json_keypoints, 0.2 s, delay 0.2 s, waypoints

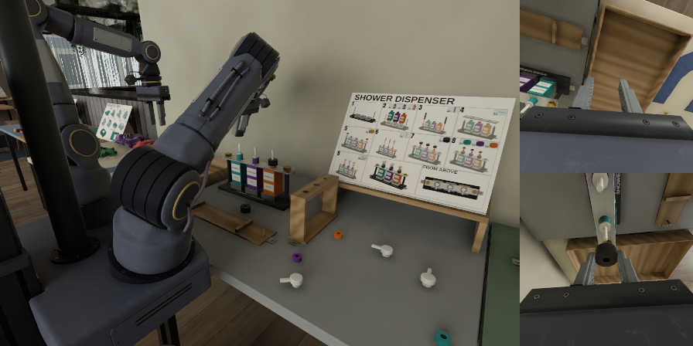R 574 97 237, 0 34 -94, -100 0 0, 32. L 372 298 280, 0 0 -100, -19 98 0, 38. Base. Camera -163 -608 444, 72 60 -35, 63 -77 -2
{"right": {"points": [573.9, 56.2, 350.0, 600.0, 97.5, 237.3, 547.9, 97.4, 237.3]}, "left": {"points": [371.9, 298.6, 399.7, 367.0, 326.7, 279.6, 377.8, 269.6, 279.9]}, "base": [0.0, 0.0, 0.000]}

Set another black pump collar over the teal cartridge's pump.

{"right": {"points": [574.1, 56.6, 299.5, 595.3, 98.0, 186.9, 553.5, 98.3, 186.9]}, "left": {"points": [372.1, 299.0, 399.7, 367.3, 327.0, 279.6, 377.7, 269.8, 279.9]}, "base": [0.0, -0.5, 0.000]}
